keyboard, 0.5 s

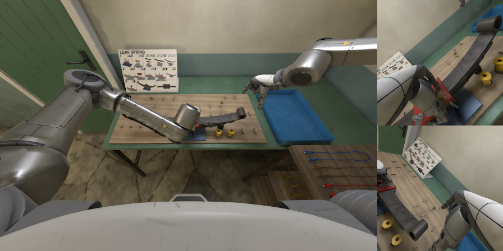R 294 414 442, 0 100 0, -34 0 94, 69, tips 9 -7 133, 16 109 135, 7 47 81, -11 43 71. L 32 546 394, 1 100 4, -18 4 -98, 16, tips 16 -28 122, 17 -73 124, 7 -47 80, -11 -43 71. Base. Head 0 55. Camera 692, 0 82 57, 100 0 0

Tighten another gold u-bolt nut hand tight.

L> d1 x7 thumb 1 -5 0 index 1 5 0
